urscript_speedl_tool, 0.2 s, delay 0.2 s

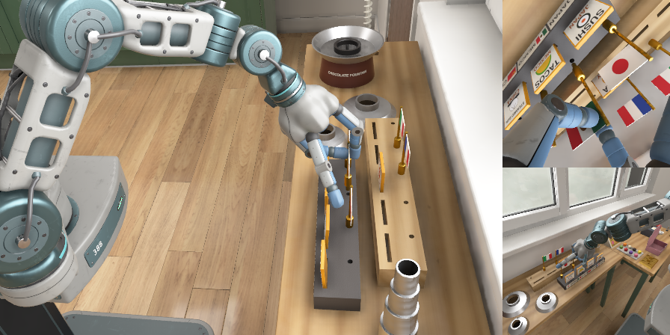R 106 583 698, 53 85 -3, 84 -53 -13, 0, tips 0 6 146, 124 0 137, 0 20 157, -126 0 136. Camera 729, -7 65 76, 99 10 0

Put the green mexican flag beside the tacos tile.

speedl(in_tool([-0.002, -0.008, 0.032, 0.00, 0.00, 0.00]), a=5)
rq_move(255)
set_thumb([0.000, 0.000, 0.000])
set_index([0.000, 0.000, 0.000])
set_middle([0.000, 0.000, 0.000])
set_ring([0.000, 0.000, 0.000])
